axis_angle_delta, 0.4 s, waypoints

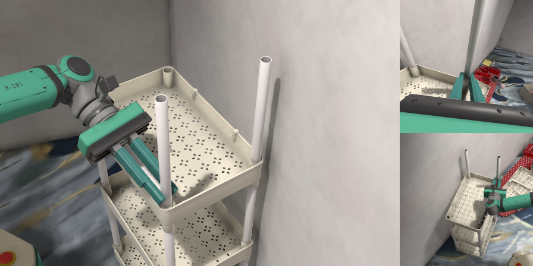R 143 -545 656, -26 -88 -40, -96 29 0, 17. Camera -336 -875 1368, 63 34 -70, 48 -88 0

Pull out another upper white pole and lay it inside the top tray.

position: 0.2 0.2 4.2; rotation: 0.84 -0.52 -0.17 2.4; gripper: 0.0
